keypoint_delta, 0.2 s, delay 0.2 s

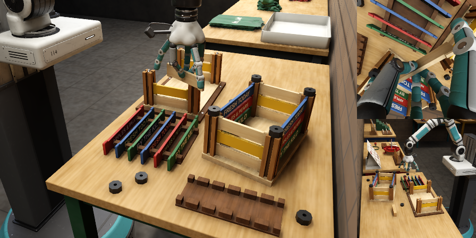R 20 344 844, 0 100 -1, 73 1 68, 4, tips 0 -10 146, 91 -30 144, 6 8 146, -6 8 146, -90 -30 145. Base. Camera 558, 0 51 86, 100 0 0

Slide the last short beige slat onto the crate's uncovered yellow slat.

R472502595504501494498501511t500522485i499500500m489484487r511483487l502501501 B500500500
